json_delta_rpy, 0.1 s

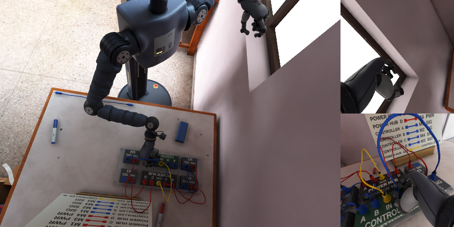R 525 -334 52, 70 7 -71, 11 -99 1, 3, tips 20 34 107, 19 58 108, 7 46 62, -10 43 55, -22 42 51. L 386 212 537, 50 0 -87, -87 0 -50, 12, tips 17 -28 106, 17 -66 108, 6 -43 74, -10 -40 66, -21 -39 60. Base. Camera 552 -450 1044, -19 34 -92, 62 77 16

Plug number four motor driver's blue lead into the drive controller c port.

{"right": {"position": {"x": 0.3, "y": -0.2, "z": -0.2}, "grip": 0.00}}
